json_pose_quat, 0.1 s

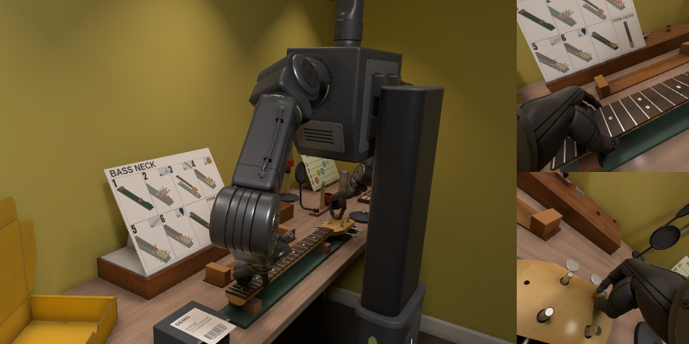R 246 -452 8, 1 1 -100, 99 -15 1, 5, tips 8 26 104, 14 48 105, 5 38 53, -8 36 47, -18 35 43. L 198 126 4, 2 -44 -90, -100 -5 0, 34, tips 13 -8 104, 13 -71 106, 5 -38 53, -8 -36 47, -18 -35 43. Base. Camera -350 892 525, 56 -79 -24, -81 -59 3
{"right": {"position": [0.246, -0.452, 0.008], "rotation": [0.000, -0.759, -0.651, -0.006], "gripper": 0.005, "thumb": [0.008, 0.026, 0.104], "index": [0.014, 0.048, 0.105], "middle": [0.005, 0.038, 0.053], "ring": [-0.008, 0.036, 0.047], "little": [-0.018, 0.035, 0.043]}, "left": {"position": [0.198, 0.126, 0.004], "rotation": [0.157, 0.705, -0.672, 0.162], "gripper": 0.034, "thumb": [0.013, -0.008, 0.104], "index": [0.013, -0.071, 0.106], "middle": [0.005, -0.038, 0.053], "ring": [-0.008, -0.036, 0.047], "little": [-0.018, -0.035, 0.043]}, "base": [0.000, 0.000, 0.000]}

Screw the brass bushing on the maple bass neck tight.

{"right": {"position": [0.245, -0.453, 0.007], "rotation": [-0.002, -0.770, -0.638, 0.000], "gripper": 0.000, "thumb": [0.025, 0.062, 0.083], "index": [0.021, 0.015, 0.084], "ring": [-0.008, 0.035, 0.047]}, "left": {"position": [0.197, 0.127, 0.005], "rotation": [0.157, 0.705, -0.672, 0.161], "gripper": 0.019, "thumb": [0.014, -0.023, 0.104], "index": [0.013, -0.056, 0.104]}}
